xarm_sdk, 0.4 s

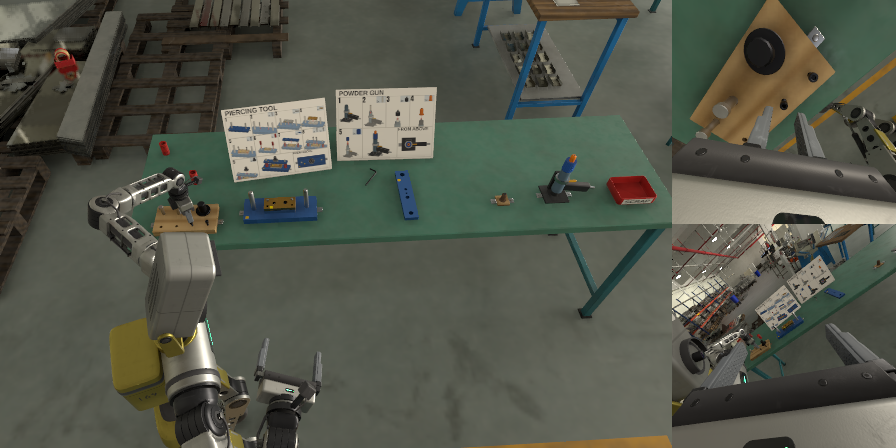R 288 -182 501, 37 91 -20, 83 -42 -36, 110. L 98 652 87, 0 0 -100, 23 -97 0, 32. Base. Camera 239 -627 1518, 20 58 -79, 94 -34 -1
right.set_servo_cartesian([288.5, -181.8, 500.9, -119.1, -65.4, 4.8])
right.set_gripper_position(850)
left.set_servo_cartesian([97.9, 652.1, 87.1, -179.9, 0.1, 13.4])
left.set_gripper_position(245)
base.move(0.0, 0.0, 0.0)

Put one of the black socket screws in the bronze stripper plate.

left.set_servo_cartesian([98.6, 653.0, 85.2, -179.8, 0.1, 13.4])
base.move(0.1, 0.0, 0.0)
